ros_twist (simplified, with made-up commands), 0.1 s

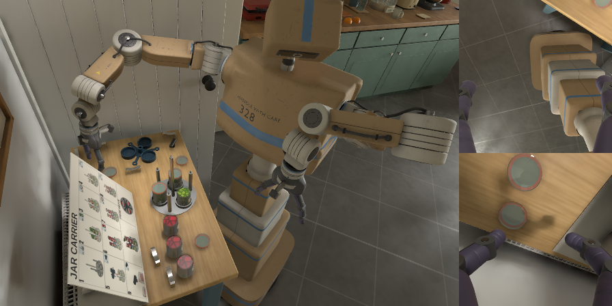R 468 -465 118, 12 -1 -99, 14 99 1, 64, tips 0 -41 146, 0 40 146. L 295 195 273, 0 0 -100, -1 -100 0, 126, tips 0 75 146, 0 -74 147. Base. Camera 817 322 955, -61 -37 -70, -60 79 10

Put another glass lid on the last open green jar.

right_twist: {linear: {x: 0.046, y: -0.121, z: -0.145}, angular: {x: -0.03, y: -0.26, z: -0.41}}
right_gripper: {position: 0.065}
right_thumb: {thumb_x: 0.000, thumb_y: 0.000, thumb_z: 0.000}
right_index: {index_x: 0.000, index_y: 0.000, index_z: 0.000}
left_twist: {linear: {x: 0.000, y: 0.000, z: 0.000}, angular: {x: 0.00, y: 0.00, z: 0.00}}
left_gripper: {position: 0.126}
left_thumb: {thumb_x: 0.000, thumb_y: 0.000, thumb_z: 0.000}
left_index: {index_x: 0.000, index_y: 0.000, index_z: 0.000}
cmd_vel: {linear: {x: 0.000, y: 0.000}, angular: {z: 0.00}}
